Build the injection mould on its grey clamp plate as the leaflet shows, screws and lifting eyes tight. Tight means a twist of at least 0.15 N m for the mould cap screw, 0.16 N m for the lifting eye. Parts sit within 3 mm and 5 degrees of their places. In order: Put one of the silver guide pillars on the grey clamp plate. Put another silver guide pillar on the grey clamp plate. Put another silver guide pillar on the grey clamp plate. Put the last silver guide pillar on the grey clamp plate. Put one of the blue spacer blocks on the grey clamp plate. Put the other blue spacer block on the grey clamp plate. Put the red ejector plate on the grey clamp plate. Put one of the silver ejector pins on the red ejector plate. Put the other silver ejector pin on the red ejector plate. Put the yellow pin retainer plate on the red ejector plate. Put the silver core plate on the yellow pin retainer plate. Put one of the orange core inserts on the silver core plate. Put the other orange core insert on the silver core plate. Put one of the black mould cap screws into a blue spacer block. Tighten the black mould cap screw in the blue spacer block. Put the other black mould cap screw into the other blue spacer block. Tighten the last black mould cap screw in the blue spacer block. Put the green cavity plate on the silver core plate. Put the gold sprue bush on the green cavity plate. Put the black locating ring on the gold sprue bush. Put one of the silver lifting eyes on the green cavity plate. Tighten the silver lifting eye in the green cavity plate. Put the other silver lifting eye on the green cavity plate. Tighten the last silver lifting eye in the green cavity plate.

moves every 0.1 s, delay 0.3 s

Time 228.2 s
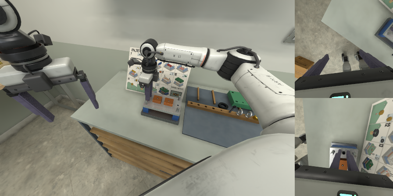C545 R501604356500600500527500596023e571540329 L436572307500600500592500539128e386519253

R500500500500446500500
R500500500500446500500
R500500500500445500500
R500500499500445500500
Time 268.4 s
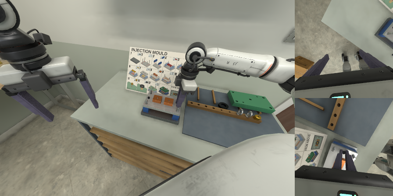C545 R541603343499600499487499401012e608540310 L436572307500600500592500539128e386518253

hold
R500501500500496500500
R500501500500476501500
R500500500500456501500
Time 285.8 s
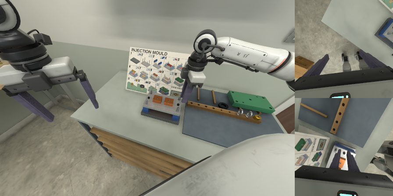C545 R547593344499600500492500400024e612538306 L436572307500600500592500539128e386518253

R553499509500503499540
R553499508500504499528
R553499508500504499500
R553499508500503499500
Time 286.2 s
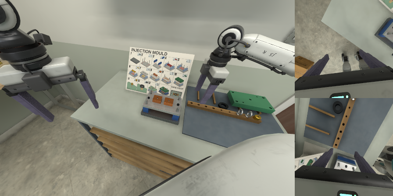C545 R570591347499600500487499401099e621539294 L436572307500600500592500539128e386518253

R553500509501503500500
R553501509501504500500
R553502508500504499500
R552504509500503499500
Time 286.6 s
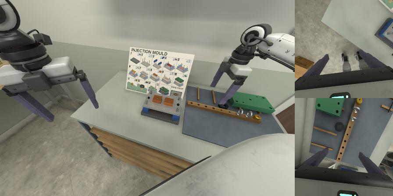C545 R593591351499600499482499402127e626539285 L436572307500600500592500539128e386518253

R552507509501503499500
R552512508501503499500
R551515508500503499500
R549518509500504499500
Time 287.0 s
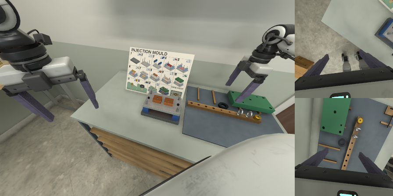C545 R617592354499600499477499403127e628539282 L436572307500600500592500539128e386518253

R548521509501504499500
R545521508501503498500
R539518507501502498500
R528513506
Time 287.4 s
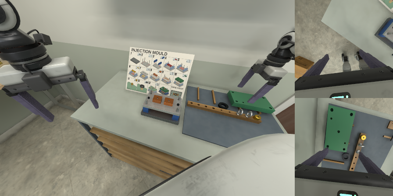C545 R640598357498600499472499404127e626539285 L436572307500600500592500539128e386518252

R517508505500501499500
R508503504
R502501502
hold
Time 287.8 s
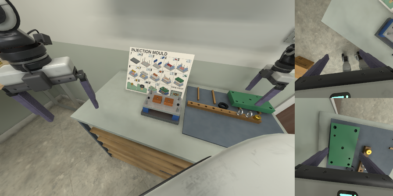C545 R656605359499600500468499405127e622541293 L436572307500600500592500539128e386518252

hold
hold
hold
hold
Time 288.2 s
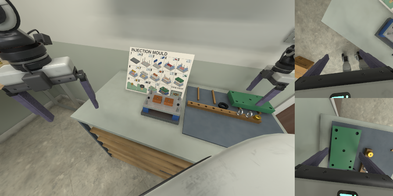C545 R659607360500600500468500405127e620541296 L436572307500600500592500539128e386518253

R500505500
R501512500
R500519501
R500523501
R500519500
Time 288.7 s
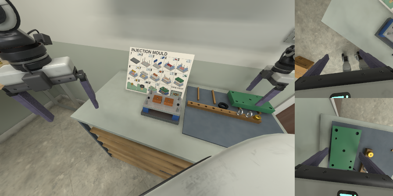C545 R659608360500600500468500405127e620541296 L436572307500600500592500539128e386518253

R500512500
R500506500
hold
hold
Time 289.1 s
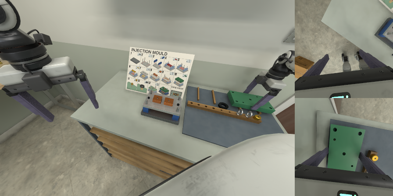C545 R659616360500600500468500405127e619543297 L436572307500600500592500539128e386518252

R500500500500500500460
R500500500500500500460
R500500500500500500460
hold
R500500500500500500460
R500500500501500500490
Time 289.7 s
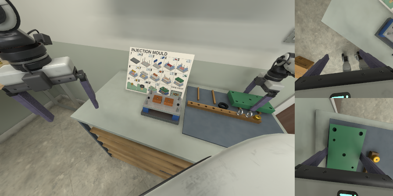C545 R659618360500600500468500405127e619544297 L436572307500600500592500539128e386518253

R500500500501500500490
R500500500501500500490
hold
hold
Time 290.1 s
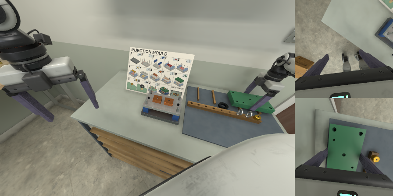C545 R659618360500600500468500405120e619544297 L436572307500600500592500539128e386518252

hold
hold
R500493501
R498486501500499500500
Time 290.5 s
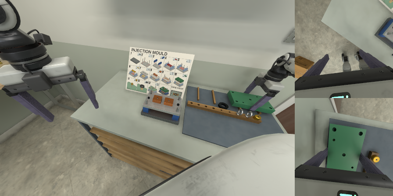C545 R659618360500600500468500405120e620544297 L436572307500600500592500539128e386518253

R489477499500494500500
R478470497501487500500
R467461496501479501500
R460458496500474501500
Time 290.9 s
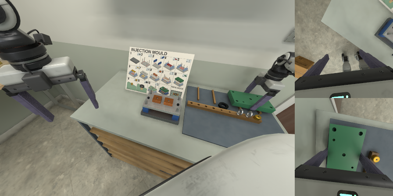C545 R658617360500600499469499405120e619543296 L436572307500600500592500539128e385518252

R455460497500472501500
R452464496500471501500
R452465496501470501500
R451466496501469501500
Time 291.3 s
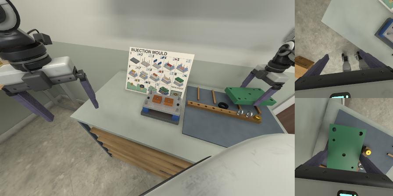C545 R648606359500600500493500400120e625539287 L436572307500600500592500539128e386518252

R449469495500468501500
R447473496500467501500
R446478496500467501500
R445481496500466501500
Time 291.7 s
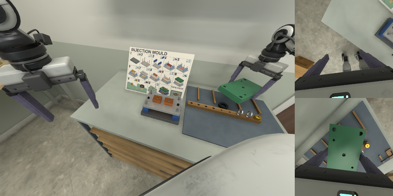C545 R628592358501600500537500407120e626538283 L436572307500600500592500539128e386518252

R444484495500465501500
R444485495500465501500
R445486495500466501500
R447486496500467500500e486498522 Le500500500
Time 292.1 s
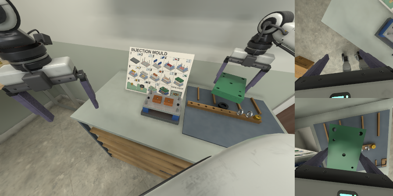C545 R602583356500600500582499443120e624538288 L436572307500600500592500539128e386518252

R449490495500467500500
R449492495500467501500
R447495494500467501500
R445496495500466500500
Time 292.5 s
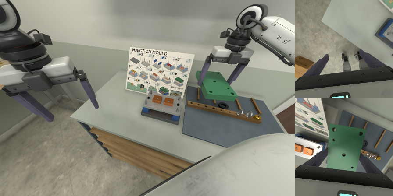C545 R579579354500600499600500493120e619539297 L436572307500600500592500539128e386518252

R446501495501466500500
R447507495501467501500
R449513494500468501500e473500522
R451516495500469500500e472497520
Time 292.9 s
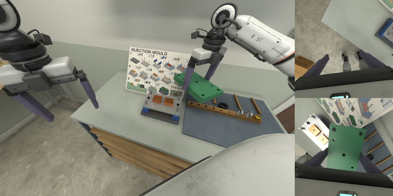C545 R559579352500600499592500538120e609539308 L436572307500600500592500539128e386518252

R455514496500471500500e473502517
R462512496500476501500e475505514
R475509497500485501500e485503508
R488505498500493500500e492501504
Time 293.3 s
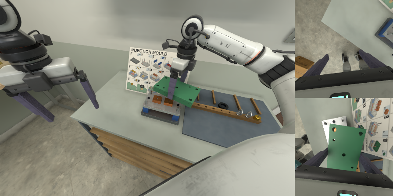C545 R535586350500600500561500579120e597540318 L436572307500600500592500539128e386518252

R497500500500498500500e498501501
hold
hold
hold
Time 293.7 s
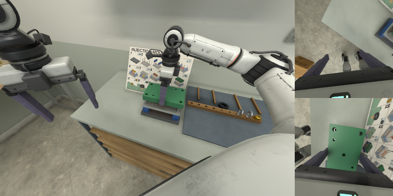C545 R521593349500600500532500595120e589542322 L436572307500600500592500539128e386518252

hold
R500494499
hold
hold
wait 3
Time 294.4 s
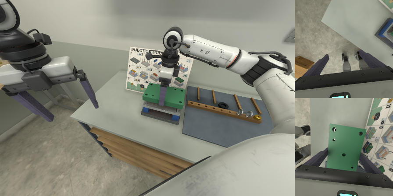C545 R521593349500600499532501595120e589542322 L436572307500600500592500539128e386518252

R500494498
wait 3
R499498499
R499502499
R500504498
R500504499
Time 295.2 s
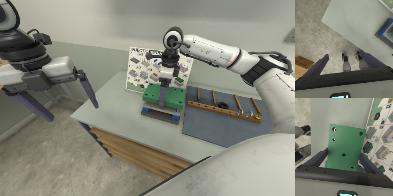C545 R521593349500600499532501595120e589542322 L436572307500600500592500539128e386518252

R500507500
R499511500
R500508499
R500503499
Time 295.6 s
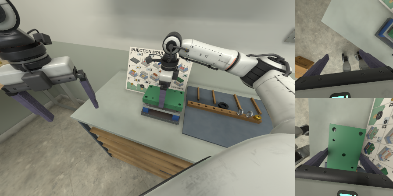C545 R521598349500600500532500595120e589544322 L436572307500600500592500539128e386518252

R500498499501500500500
R500496499
hold
hold
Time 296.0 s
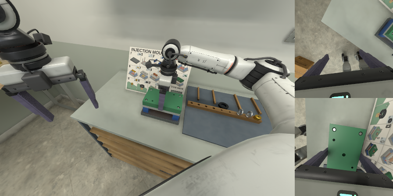C545 R521602349500600500532500595120e590546322 L436572307500600500592500539128e386518252

R500500499500500500510
hold
hold
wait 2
R501501500
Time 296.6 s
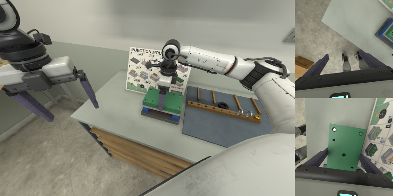C545 R521603349500600500532500595120e590546322 L436572307500600500592500539128e386518253

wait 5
R500501501
hold
R500501500
hold
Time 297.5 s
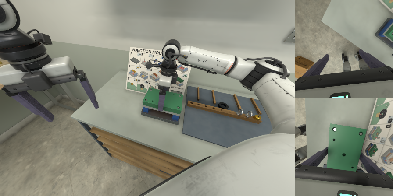C545 R521603349500600500532500595128e590546322 L436572307500600500592500539128e386518253

hold
R500493500
R501485500
R502475500
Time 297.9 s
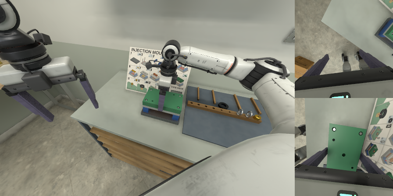C545 R521603349500600500532500595128e590546322 L436572307500600500592500539128e386518253

R505469499500500500460
R517476497500500500460
R530487495500500500460
R542494494
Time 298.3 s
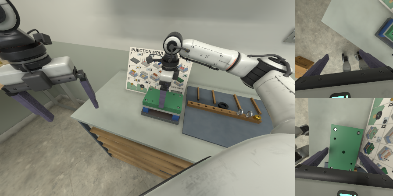C545 R522595349500600500532500595128e590544322 L436572307500600500592500539128e386518253

R550498493499500500460
R554500492499500499460
R554501491500500499460
R554501491500500500460
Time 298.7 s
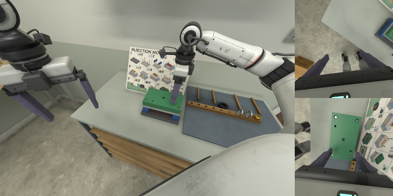C545 R536589347499600500532500595088e600541317 L436572307500600500592500539128e386518253

R554500492500500500460
R554500492499500499468
R554500492499500499500
R555500492
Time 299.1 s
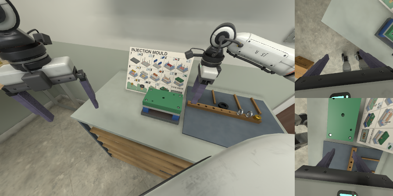C545 R560590343499600501532500595063e617540300 L436572307500600500592500539128e386518253

R555500492
R554501492e513496464
R554503492e510499466
R554505492e507499470
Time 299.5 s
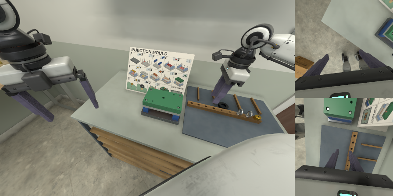C545 R585590339500600500532500595042e627538282 L436572307500600500592500539128e386518253

R553508492e505497473
R552512492e504499475
R552516492
R552518493
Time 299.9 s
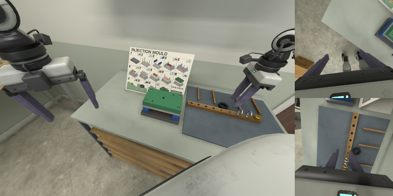C545 R608591336499600500532500595042e632537267 L436572307500600500592500539128e386518253

R550520493
R546521493
R539521494
R527516496
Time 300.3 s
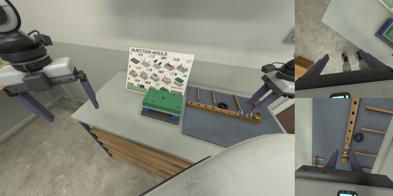C545 R632599332499600500532501595042e633536258 L436572307500600500592500539128e386518253

R515511498e500503498
R507506500e500503500
Re500502500
hold
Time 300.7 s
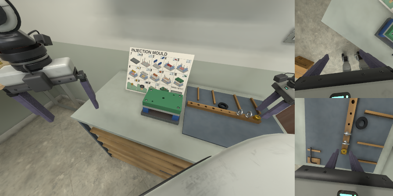C545 R646607329499600500532501595042e633536256 L436572307500600500592500539128e386518252

hold
hold
hold
hold
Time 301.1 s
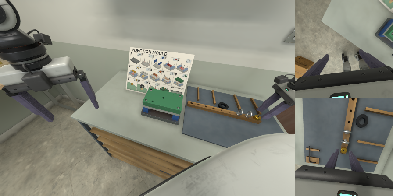C545 R647608330500600500532500595042e633536256 L436572307500600500592500539128e386518253

R500504500
R500508499
R499513499
R499517500
R500514500
R500509500
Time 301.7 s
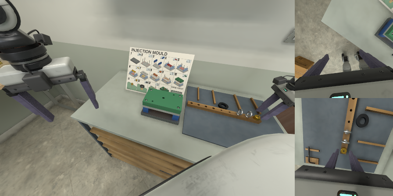C545 R647610329500600500532500595042e633536256 L436572307500600500592500539128e386518253

R500504500
hold
hold
R500500500500500500460
